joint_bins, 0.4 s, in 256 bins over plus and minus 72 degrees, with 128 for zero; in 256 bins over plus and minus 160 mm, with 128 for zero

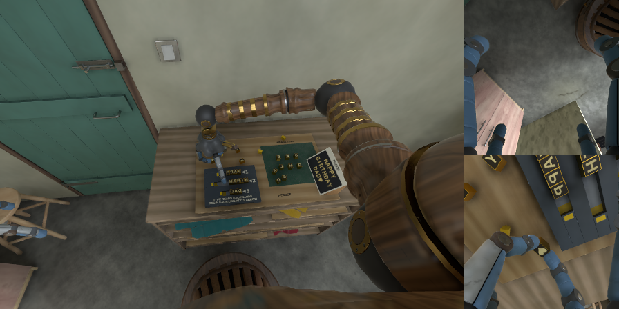R joints 33 76 -108 102 72 -76 -25, 620 -72 76, 1 0 -100, -15 99 0, 18, tips 0 -19 179, 135 0 166, 0 19 180, -135 0 167. L joints -72 -66 103 133 80 -115 110, 365 556 300, 0 0 -100, 0 -100 0, 195, tips 0 110 179, 110 0 179, 0 -110 179, -110 0 179. Torso joints 413. Base. Head -16 55. Camera 105 -17 847, 55 -16 -82, -28 -96 0

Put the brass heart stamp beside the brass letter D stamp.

138 126 126 153 121 121 173 4 128 128 128 124 128 131 128 128 128 132 128 131 128 128 128 128 128 128 128 255 128 128 128 128 128 128 128 128 128 128 128 128 128 128 128 128 128 128
